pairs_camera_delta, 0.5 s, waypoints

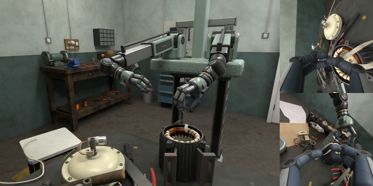R 45 -15 800, 84 48 -25, -7 -37 -93, 18, tips 0 -18 129, 12 17 131, -12 17 131. L 137 51 643, -71 62 -33, 32 71 63, 0, tips 0 7 129, 12 -5 130, -12 -4 130. Camera 455, -1 -96 -26

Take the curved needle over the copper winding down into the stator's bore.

R: position x=+0 y=+0 z=+0 rotation rx=+0.0 ry=+0.0 rz=+0.0 grip=-1 thumb thumb_x=+0 thumb_y=+0 thumb_z=+0 index index_x=+0 index_y=+0 index_z=+0 middle middle_x=+0 middle_y=+0 middle_z=+0 | L: position x=+3 y=+36 z=-59 rotation rx=+21.9 ry=-26.5 rz=-18.9 thumb thumb_x=+0 thumb_y=-2 thumb_z=-1 index index_x=+0 index_y=+2 index_z=-1 middle middle_x=+0 middle_y=+2 middle_z=-1
